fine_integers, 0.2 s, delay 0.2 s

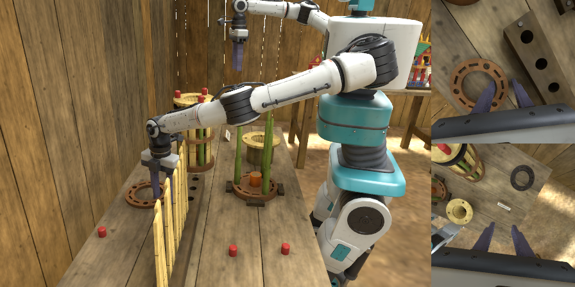R 497 -383 348, 0 0 -100, 51 -86 0, 48. L 594 228 12, 0 0 -100, -98 21 0, 48. Base. Camera 191 1016 608, 25 -88 -41, -96 -28 2
49749,-38258,34805,30311,8236,-24,4768,59424,22808,1207,19685,-24441,21,4774,0,0,0

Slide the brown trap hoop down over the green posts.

49751,-38257,34805,30311,8236,-24,4768,59418,22811,1214,19694,-24450,20,1771,0,6,1
